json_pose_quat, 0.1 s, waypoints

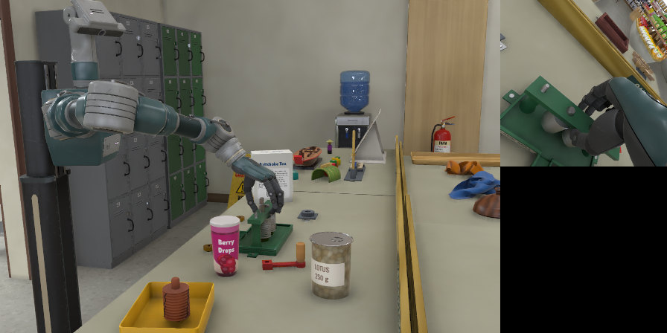R 568 -178 89, 7 -6 -100, 99 -12 7, 33, tips 16 26 124, 20 74 127, 3 73 127, -14 90 122, -27 85 110. Camera 632 -1359 414, -8 98 -18, 100 8 -2
{"arm": {"position": [0.568, -0.178, 0.089], "rotation": [0.045, 0.748, 0.662, 0.004], "gripper": 0.033, "thumb": [0.016, 0.026, 0.124], "index": [0.020, 0.074, 0.127], "middle": [0.003, 0.073, 0.127], "ring": [-0.014, 0.090, 0.122], "little": [-0.027, 0.085, 0.110]}}

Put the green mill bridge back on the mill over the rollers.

{"arm": {"position": [0.568, -0.178, 0.101], "rotation": [0.040, 0.749, 0.662, 0.006], "gripper": 0.049, "thumb": [0.015, 0.014, 0.124], "index": [0.020, 0.081, 0.125], "middle": [0.004, 0.081, 0.125], "ring": [-0.013, 0.100, 0.122], "little": [-0.027, 0.093, 0.108]}}
